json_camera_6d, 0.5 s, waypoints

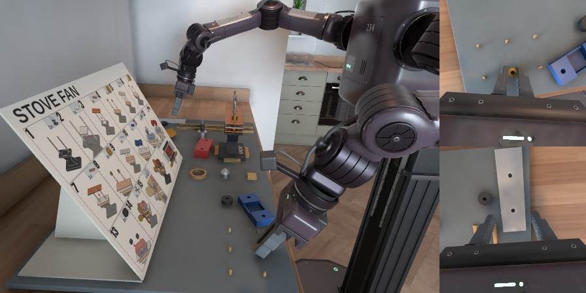R -169 -144 1092, -32 86 39, 0 -42 91, 63. L 77 171 489, -48 75 46, 27 -38 89, 14. Base. Camera 381, 5 -91 -40
{"right": {"position": [-0.169, -0.144, 1.092], "rotation": [-0.946, -0.294, -0.134, 0.000, -0.415, 0.910], "gripper": 0.063}, "left": {"position": [0.077, 0.171, 0.489], "rotation": [-0.835, -0.549, 0.026, 0.275, -0.376, 0.885], "gripper": 0.014}, "base": [0.000, 0.000, 0.000]}

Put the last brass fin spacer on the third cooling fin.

{"right": {"position": [-0.169, -0.144, 1.092], "rotation": [-0.947, -0.294, -0.133, 0.000, -0.414, 0.910], "gripper": 0.063}, "left": {"position": [0.078, 0.131, 0.487], "rotation": [-0.833, -0.552, 0.027, 0.277, -0.375, 0.885], "gripper": 0.000}, "base": [0.000, 0.000, 0.000]}
